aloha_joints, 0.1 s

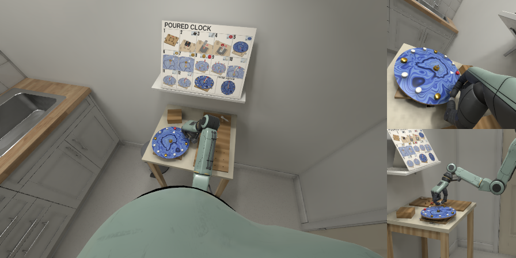R joints 28 16 97 30 -92 -50, 597 -152 53, -1 0 -100, 88 48 -1, 0, tips 22 42 128, 25 69 130, 8 53 80, -13 51 70. Torso joints 710. Base. Head -17 53. Camera 102 -22 822, 58 -18 -80, -30 -96 0
[0.495, 0.286, 1.690, 0.525, -1.597, -0.880, 0.00, 0.022, 0.042, 0.128, 0.025, 0.069, 0.130, 0.008, 0.053, 0.080, -0.013, 0.051, 0.070, 0.710, 0.000, 0.000, 0.000, -0.300, 0.920]

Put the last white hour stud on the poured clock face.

[0.452, 0.318, 1.642, 0.520, -1.563, -0.869, 0.00, 0.023, 0.045, 0.127, 0.025, 0.065, 0.129, 0.008, 0.053, 0.079, -0.013, 0.051, 0.070, 0.710, 0.000, 0.000, 0.000, -0.298, 0.920]
